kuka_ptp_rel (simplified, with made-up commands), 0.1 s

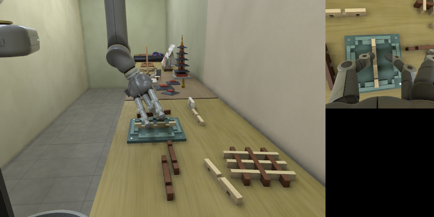R joints -10 54 -1 126 -151 38 -105, 564 -12 82, 48 -27 -84, -41 -91 6, 26, tips 0 -26 176, 30 125 157, 0 23 178, -30 125 157. Torso joints 886. Camera 275 -767 378, 36 88 -32, 93 -38 0

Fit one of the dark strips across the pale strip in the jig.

PTP_REL {A1 0.16, A2 -0.50, A3 -0.58, A4 0.23, A5 3.28, A6 -0.57, A7 0.36}
GRIP(26.5)
